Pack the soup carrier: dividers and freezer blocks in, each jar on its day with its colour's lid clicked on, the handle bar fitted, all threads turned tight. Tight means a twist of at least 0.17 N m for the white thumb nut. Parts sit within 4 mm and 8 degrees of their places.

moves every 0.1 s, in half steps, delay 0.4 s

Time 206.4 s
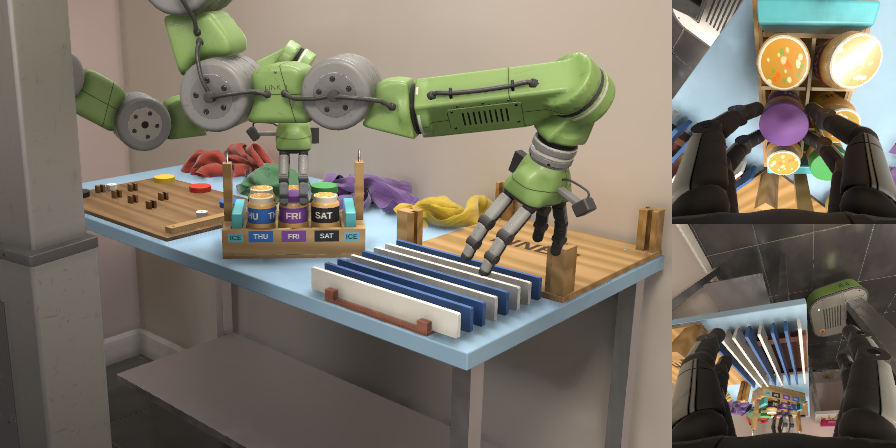C516 R563594548479594528421500439126t518426647i518574647m482574647r482426647e501537549 L478603667499600500496500600049t519533646i518467646m482468646r482533646e410562637

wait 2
R497494500 L497494500t500500501
R497480500e503484500 L497482500e502482499
R497462500e503466500 L496464501e500464500
R497450500e503454500 L496450501e503452500
R494446499e503450500 L496446498e503450500
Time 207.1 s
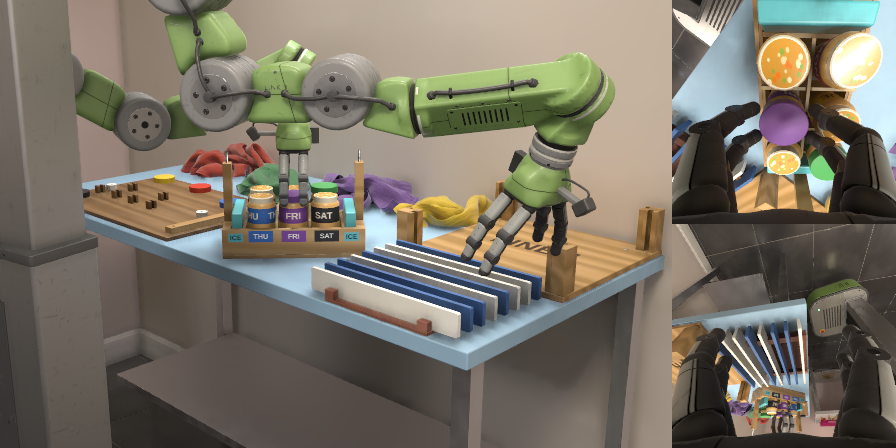C516 R563594548479594528421500439126t518426647i518574647m482574647r482426647e501537549 L478603667499600500496500600053t519534646i518466647m482466647r482534646e410562637

R494448499e503450500 L496448498e503452500
R497456500e503456500 L497456500e503456500
R497470500e504468499 L497472500e500464500
L497488500
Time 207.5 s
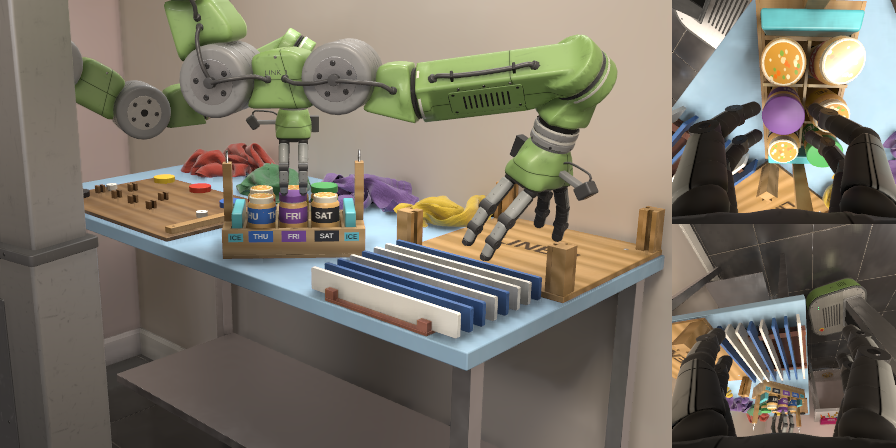C516 R563587547479594528421500439126t518426647i518574647m482574647r482426647e501531549 L478597667499600500496500600053t519534647i518466647m482466647r482534646e410556637

hold
hold
hold
hold
